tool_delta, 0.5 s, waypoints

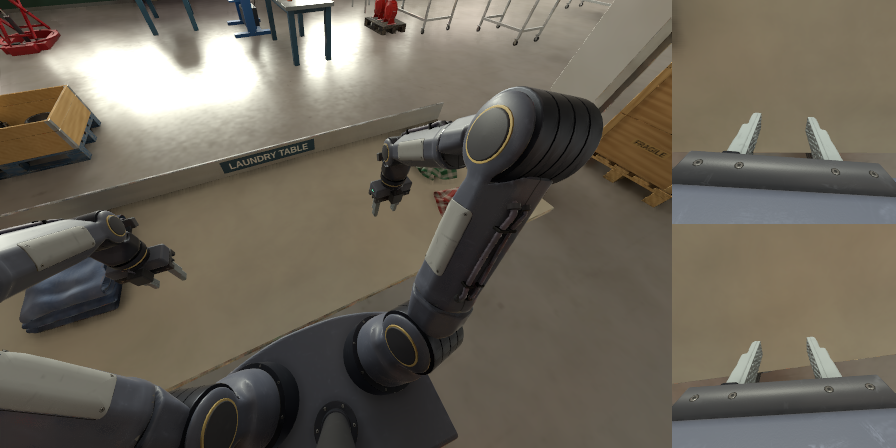R 157 562 460, 0 100 -1, 94 0 34, 55. L -437 562 222, 1 100 0, 94 -1 34, 55. Base. Head -20 54. Camera 1574, 0 81 58, 100 0 0

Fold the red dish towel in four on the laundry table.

R500501500500500500500 L500501500500500500500 B500380502 E501500
